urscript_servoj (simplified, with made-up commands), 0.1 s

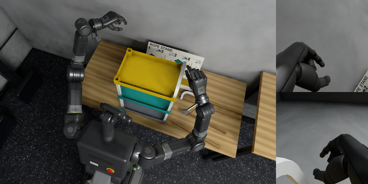R joints 82 50 2 107 95 -35 -9, 538 -283 595, 75 66 -3, -2 7 100, 17, tips 15 24 124, 15 70 125, 7 43 74, -10 40 66, -21 39 59. L joints 129 21 -32 56 75 -75 -3, 690 122 595, 45 -47 -76, -61 46 -65, 12, tips 15 -27 125, 15 -66 125, 6 -43 74, -10 -41 66, -21 -39 60. Torso joints 74. Base. Camera -14 -225 1437, 38 14 -91, 34 -94 0
right: servoj([1.4269, 0.8745, 0.0410, 1.8738, 1.6515, -0.6124, -0.1600])
right: rq_move(209)
right: set_thumb([0.015, 0.024, 0.124])
right: set_index([0.015, 0.070, 0.125])
right: set_middle([0.007, 0.043, 0.074])
right: set_ring([-0.010, 0.040, 0.066])
right: set_little([-0.021, 0.039, 0.059])
left: servoj([2.2553, 0.3579, -0.5552, 0.9781, 1.3036, -1.3088, -0.0520])
left: rq_move(222)
left: set_thumb([0.015, -0.027, 0.125])
left: set_index([0.015, -0.066, 0.125])
left: set_middle([0.006, -0.043, 0.074])
left: set_ring([-0.010, -0.041, 0.066])
left: set_little([-0.021, -0.039, 0.060])
set_torso([0.074])
set_base([0.000, 0.000, 0.0000])

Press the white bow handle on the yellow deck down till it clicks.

right: servoj([1.5788, 0.8351, -0.1381, 1.8425, 1.4950, -0.5976, -0.0555])
right: rq_move(208)
right: set_middle([0.007, 0.043, 0.075])
left: servoj([2.2561, 0.3572, -0.5553, 0.9768, 1.3038, -1.3091, -0.0525])
left: rq_move(221)
left: set_index([0.015, -0.065, 0.125])
set_base([0.000, 0.000, -0.0002])
